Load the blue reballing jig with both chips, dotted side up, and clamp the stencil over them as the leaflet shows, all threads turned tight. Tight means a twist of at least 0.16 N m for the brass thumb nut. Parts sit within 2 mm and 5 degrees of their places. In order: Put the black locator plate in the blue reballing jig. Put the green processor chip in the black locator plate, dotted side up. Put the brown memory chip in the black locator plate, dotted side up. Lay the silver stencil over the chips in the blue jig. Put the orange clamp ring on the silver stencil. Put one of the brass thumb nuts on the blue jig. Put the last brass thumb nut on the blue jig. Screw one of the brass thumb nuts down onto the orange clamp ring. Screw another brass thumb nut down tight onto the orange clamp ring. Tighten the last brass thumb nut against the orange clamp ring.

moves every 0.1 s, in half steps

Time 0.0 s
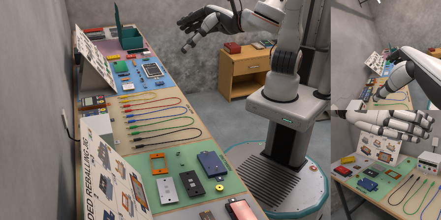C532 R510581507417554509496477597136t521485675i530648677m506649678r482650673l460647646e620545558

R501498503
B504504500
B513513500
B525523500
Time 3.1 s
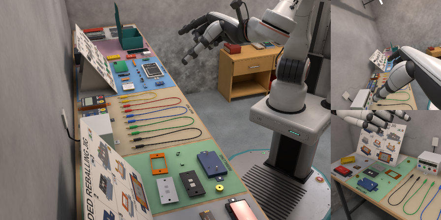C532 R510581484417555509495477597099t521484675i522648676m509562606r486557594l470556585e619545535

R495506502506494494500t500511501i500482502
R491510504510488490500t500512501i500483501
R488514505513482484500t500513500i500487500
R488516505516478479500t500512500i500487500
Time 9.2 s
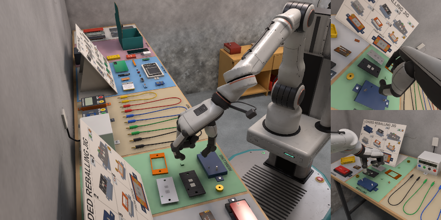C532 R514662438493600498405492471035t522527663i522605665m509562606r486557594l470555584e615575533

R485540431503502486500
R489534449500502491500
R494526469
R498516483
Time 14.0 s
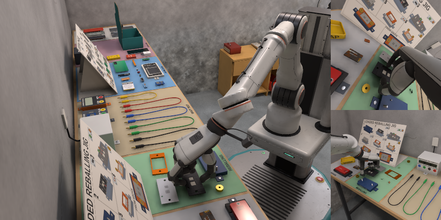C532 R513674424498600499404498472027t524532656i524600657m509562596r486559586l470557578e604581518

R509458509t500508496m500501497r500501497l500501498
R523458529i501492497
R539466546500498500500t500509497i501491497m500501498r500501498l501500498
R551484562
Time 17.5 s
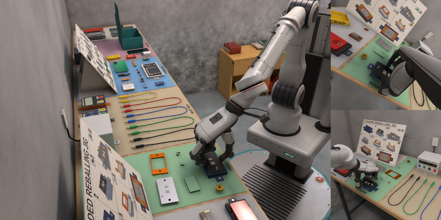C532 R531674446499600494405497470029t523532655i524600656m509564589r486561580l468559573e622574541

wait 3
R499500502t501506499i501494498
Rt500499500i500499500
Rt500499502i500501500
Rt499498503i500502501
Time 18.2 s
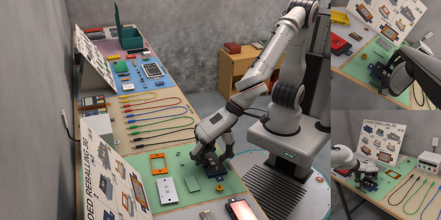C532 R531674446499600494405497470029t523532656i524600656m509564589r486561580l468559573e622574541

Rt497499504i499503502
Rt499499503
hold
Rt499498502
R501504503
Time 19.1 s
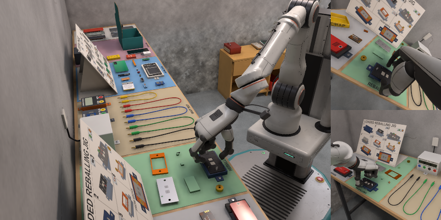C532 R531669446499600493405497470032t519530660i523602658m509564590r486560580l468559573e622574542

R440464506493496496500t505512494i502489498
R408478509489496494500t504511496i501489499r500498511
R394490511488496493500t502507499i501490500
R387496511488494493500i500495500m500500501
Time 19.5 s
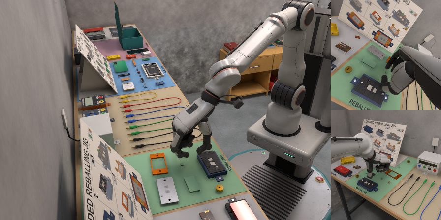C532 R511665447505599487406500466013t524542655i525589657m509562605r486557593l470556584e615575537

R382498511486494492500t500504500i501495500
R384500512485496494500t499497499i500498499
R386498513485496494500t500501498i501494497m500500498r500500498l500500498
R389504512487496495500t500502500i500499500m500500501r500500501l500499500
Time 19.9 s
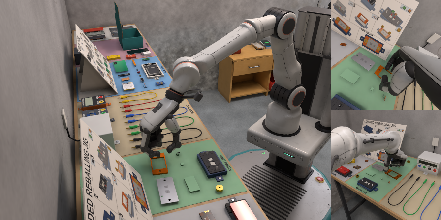C532 R486665449513597478408504462009t524542654i525585655m509562604r486557593l470556584e597580530

R399514509488498496500t500505501m500500501r500500501
R417524507491500500500t500502500i500500501r500500501l500500501
R444530506t501505498i501494498m500500497r500500497l500501498
R466528504t500500499i500499499m499500500r500500499l501500500
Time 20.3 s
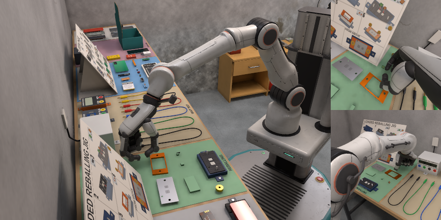C532 R470671450515595474408504461003t525548653i526583656m509562604r486557592l469556583e582587526

R484518500t500501501i500501500m500500501r500500501l501500501
R493510501499500502500
hold
hold
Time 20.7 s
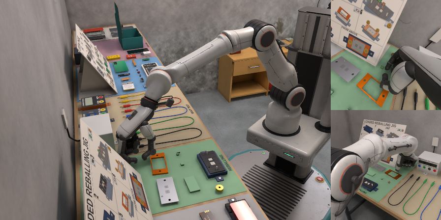C532 R469673450514595474408503461004t524548655i526585656m509562606r486557594l470555585e580589525

hold
hold
hold
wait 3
R498502483500504500500
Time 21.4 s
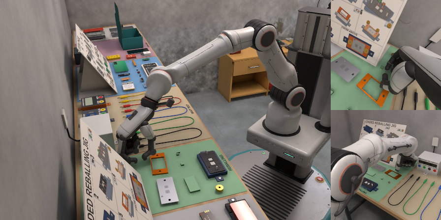C532 R468673449514595474408503461004t524548655i526585656m509562606r486557594l470555585e580589525

R493506467500506500500
R482514463
R473518474502502501500
R481520485
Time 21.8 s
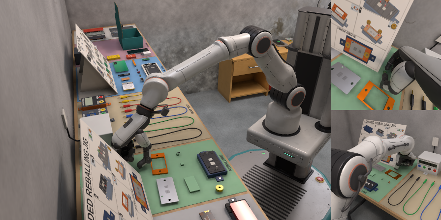C532 R464677442514596474407504464004t524548655i526585656m509562606r486557594l470556585e576593521

R494514494
R502506501
hold
hold
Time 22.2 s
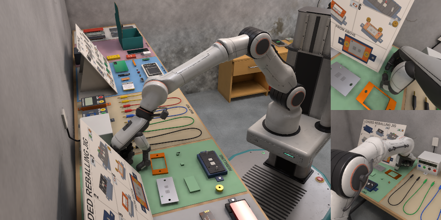C532 R464679442513596474407503464004t524548655i526585656m509562606r486557594l470555585e575594520

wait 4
R501500498
hold
hold
hold
R502498501i499501501
R502496501t500503500i500498501
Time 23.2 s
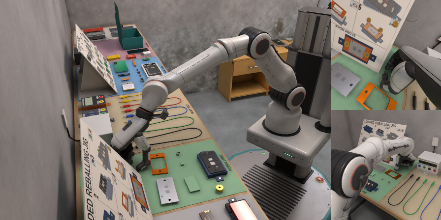C532 R464678442513596474407503464004t524548655i525585656m509562606r486557594l470555585e574594520

Rt500501500i500499500
Rt500504499i500497499m500500498r500500498l500500498
Rt501505498i501494497m500499495r500500496l501500496
Rt501507497i501493497r500500496
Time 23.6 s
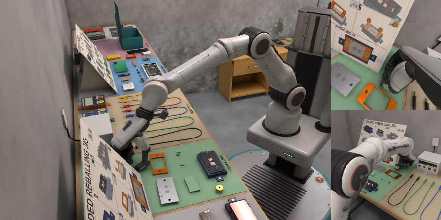C532 R464678442513596474407503464000t525551654i526582656m509561602r486557591l470556582e575594520

Rt500499500i500501500m499501502r500500502l500500502
Rt500502499i500498499m499501502r500500502l500500502
Rt500504498i501496498m500501498r500501498l500501498
Rt500506498i501493498m500500495r500500496
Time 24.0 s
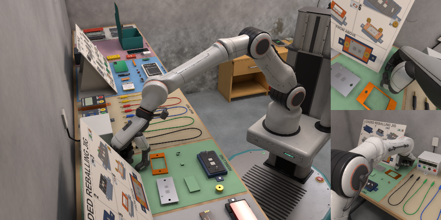C532 R464678442513596474407503464000t525551654i526582656m509562601r486557591l470556582e575594520

Rr500500496l501501496
Rt501507497i501493497m500500496r500500496l501501497
Rt501508497i501493497m500500496r500501496l501501497
Rm500500496r500501496l500501497
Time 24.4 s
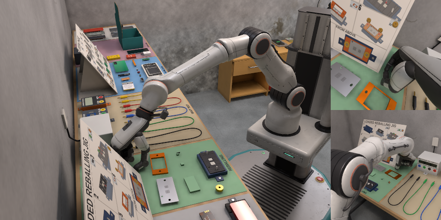C532 R464678442513596474407503464000t525557652i527576654m509562596r486558586l470557577e575594520

Rt499496502i499504502m500500504r500500503l500499503
Rt499495503i499505503
hold
Rm500500503r500500503l500500502
Rm500500503r500500503l500500503
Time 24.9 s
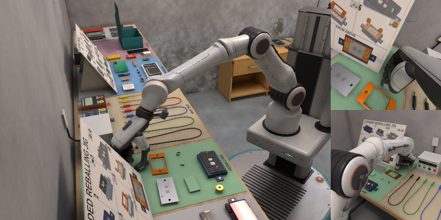C532 R464678442513596474407503464000t524553654i526581657m509561600r486557590l470556581e575594520

Rm500500503
Rm500500503r500500503l500500502
Rm500501503l500499502
Rt500499501
R502498501
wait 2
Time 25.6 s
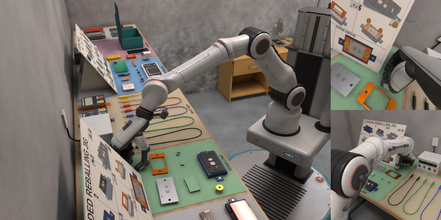C532 R464678442513596474407503464000t524553655i526581657m509562605r486557594l469555585e575594520

Rt500499500
hold
hold
R502496501t500497500i500501499
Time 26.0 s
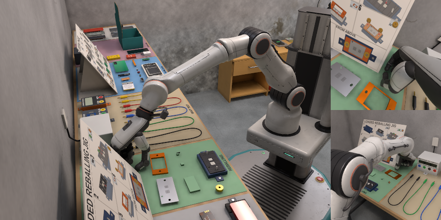C532 R464678442513596474407503464000t524552655i526581657m509562605r486557594l469555585e575594520

R504492502t500492500i499505499
Ri499505500
R501496503t500497500
R499502502
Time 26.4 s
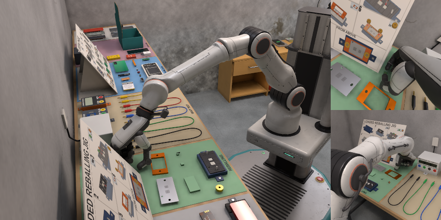C532 R464678442513596474407503464007t524545655i525586657m509562605r486557594l469555585e575594521

R500504500
Rt500501500
R502500501
hold
Rt500503500i500497500
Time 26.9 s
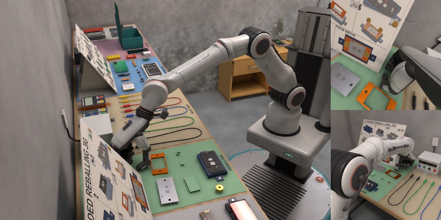C532 R464678442513596474407503464006t525547655i525586657m509562605r486557594l469555585e575594520

Rt500505500i501495500
hold
Rt500499500i500499500
Rt500501499i500498499m500500499r499500499l501500499
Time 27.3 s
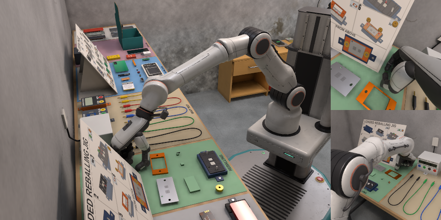C532 R464678442513596474407503464001t525550655i526582657m509562605r486557594l469555585e575594520

Rt500501500i500499500m499500500r499500500l501500500
Rt500501499i500498499
Rt500503498i500496498m500500498r500500498l500501498
Rt501506497i501493496m500500495r500500496l501500496
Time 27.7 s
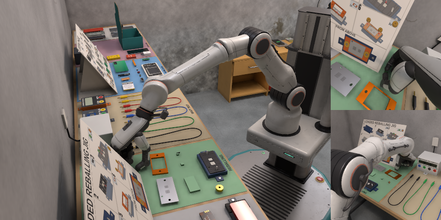C532 R464678442513596474407503464000t524550654i526581656m509562604r486557592l470556583e575594520

Rr500500496l501501496
Rt501507497m500500495r500500496l501501496
Ri501493497m500500496r500500496l501501496
Rm500500496r500501496
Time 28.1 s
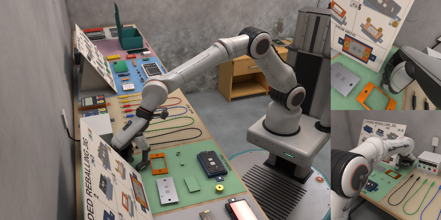C532 R464678442513596474407503464000t525550654i526581656m509562597r486557587l470557578e575594520

Rm500500496r500501496l500501497
Rm500500496r500501496l500501497
Rm500500496r500501496l500501497
Rm500500496r500501496l500501497
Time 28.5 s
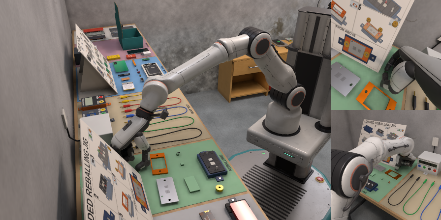C532 R464678442513596474407503464000t525550654i526581656m509562592r486558582l470558574e575594520

hold
R502494501i501494497m500502498r499502498l500501498
R502488501t500506498
R502474501m500501499r499502499
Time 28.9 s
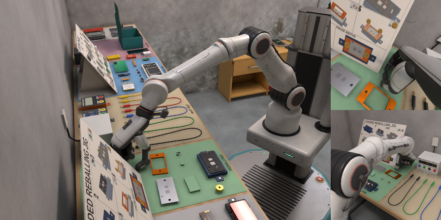C532 R464677442513596474407503464001t524550654i526581656m509564589r486560580l469559572e575594521

R504460500r500502499
R517448502
R535446503
R560466503500504500500t501505498i501495498
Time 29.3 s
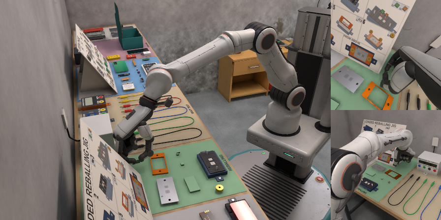C532 R469667442513596474407503464001t524550655i526581656m509564589r486561579l469559572e579590522

R580486503500506500500
R594498503500506500500
R596498504500506500500i501496498
R593500505501506498500t501504498
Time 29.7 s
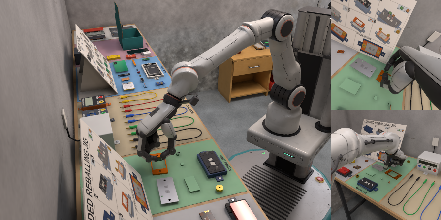C532 R489666443511595472405502469001t524550655i526581657m509564589r486561579l469559572e595581528

R594500503502506496500
R594498503501504498500i500497498m500500501r500500501l501500501
R594498503501504498500
R593498505502506496500t500504498
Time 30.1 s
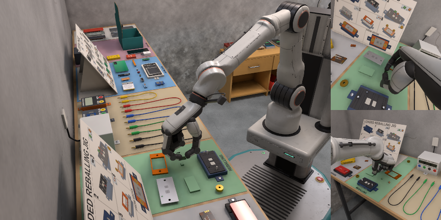C532 R509666444510595472404502474001t525550655i526581656m509564590r486561580l469559573e610576534

R591502504502506496500i501496498
R587508504501504498500t500505498
R578514504501502498500i501495498m500500499r499500499
R560518503t501506498
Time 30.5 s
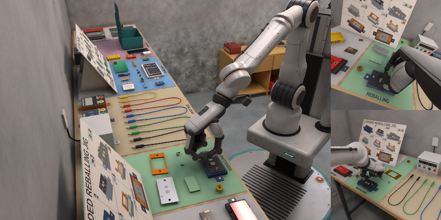C532 R527668445509595471403502477001t524550655i526581657m509564589r486561580l469559573e622574542

R543520501
R525516500
R513508500
R506502501t500504498i500496498
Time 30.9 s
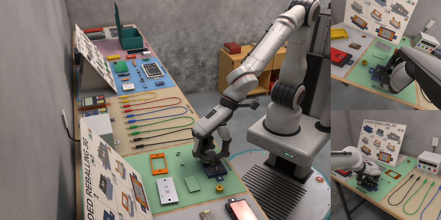C532 R532671445509595472403503477000t525551655i526581657m509564589r485561580l469559573e624574544

Rm500500501
Rm500500502r500500501l500499501
Rm500499503
Rt500503498r500499502l501499502
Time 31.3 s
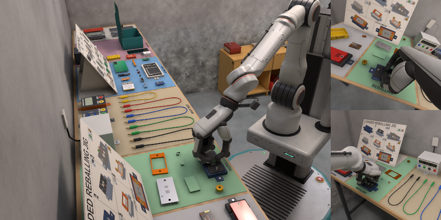C532 R532671445510595472403503477000t524551655i526581657m509563591r485561581l468559574e624574544

Rm500500502
hold
Rt501504498m500500501
Ri501496498
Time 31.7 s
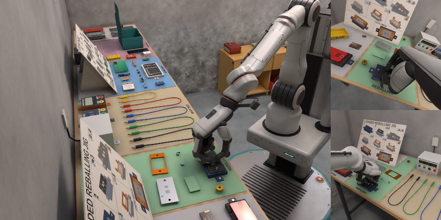C532 R532671445510595472403503477000t525550654i526581657m509563593r485560582l469558575e624574544

Rt501505498m500500499r500501499l500501499
Rt500505498m500501498r500501498
R499502502500502500500
R498506504
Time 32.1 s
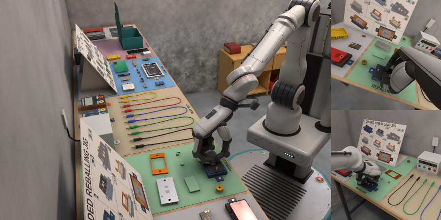C532 R532672445510595472403503477001t524551654i526581657m509564591r486561581l469559574e624574544

R498506504
R499504502
hold
R501502503
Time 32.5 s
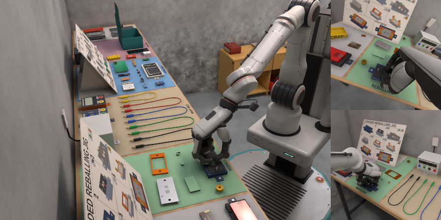C532 R531673445510595472403503477001t524551654i526581657m509564591r486561581l469559574e624574544

R501502503
Rt500503499i500497499
R500500500t500501500i500499500
Rt500499500i500501500
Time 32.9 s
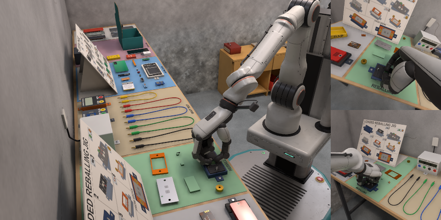C532 R531673445510595472403503477001t524550655i526581657m509564591r486561581l469559574e624574544

Rt500498500i500502500
Rt500497500i500503500
Rt500496500i499504500m500500501r500500501
Ri499505500
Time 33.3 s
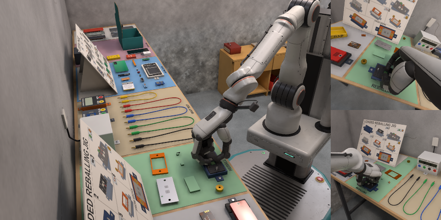C532 R531673445510595472403503477006t524547655i525584657m509564591r486561581l469559574e624574544

Ri499505500
Ri500504500
Ri500503500
hold
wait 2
